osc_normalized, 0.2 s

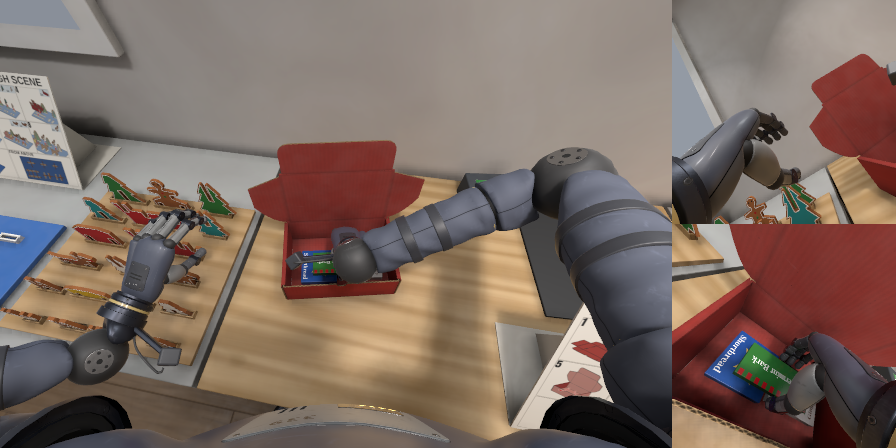R 439 -10 837, 0 0 -100, 100 5 0, 61, tips 15 4 124, 21 80 126, 4 80 126, -13 81 122, -27 77 109. L 401 254 998, 82 -28 -50, -48 16 -86, 55, tips 15 -12 124, 21 -82 125, 4 -82 125, -13 -82 122, -28 -84 109. Base. Head 0 56. Camera 122 0 1448, 57 0 -82, 0 -100 0

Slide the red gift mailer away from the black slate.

[0.000, 0.000, 0.000, 0.000, 0.000, 0.000, -0.25, 0.000, 0.030, 0.000, 0.000, 0.000, 0.000, 0.000, 0.000, 0.000, 0.000, 0.000, 0.000, 0.000, 0.016, 0.000, 0.000, 0.000, 0.000, 0.000, 0.000, 0.000, -0.15, 0.000, 0.000, 0.000, 0.000, 0.000, 0.000, 0.000, 0.000, 0.000, 0.000, 0.000, 0.000, 0.000, 0.000, 0.000, 0.000, 0.000, 0.000, 0.000, 0.000]
